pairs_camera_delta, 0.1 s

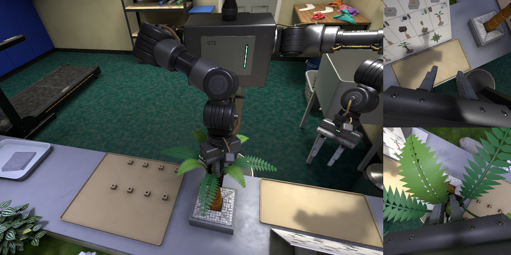R 91 139 655, 9 82 56, -92 28 -27, 14. L 442 102 704, -26 87 41, -65 -48 59, 43. Base. Camera 845, -7 -74 -66

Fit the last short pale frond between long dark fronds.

R: position x=+0 y=-1 z=-1 rotation rx=+0.0 ry=+0.0 rz=+0.0 grip=+1 | L: position x=+0 y=+0 z=+0 | base forward=+0 left=+0 turn_left=+0.0
